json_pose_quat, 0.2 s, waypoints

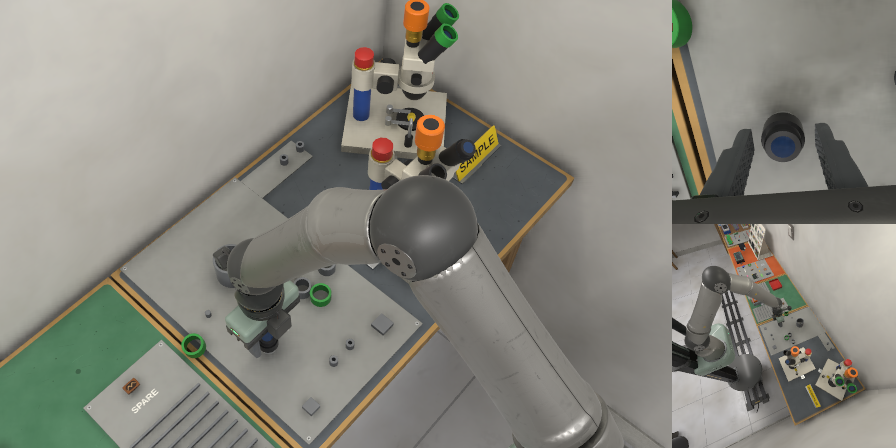R 531 52 42, 0 0 -100, 0 -100 0, 48. Base. Camera 113 361 1118, 37 -42 -83, -74 -67 1
{"arm": {"position": [0.531, 0.052, 0.042], "rotation": [0.002, 1.000, -0.001, -0.001], "gripper": 0.048}, "base": [0.000, 0.000, 0.000]}

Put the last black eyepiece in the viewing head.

{"arm": {"position": [0.531, 0.052, 0.034], "rotation": [0.002, 1.000, -0.001, 0.001]}}
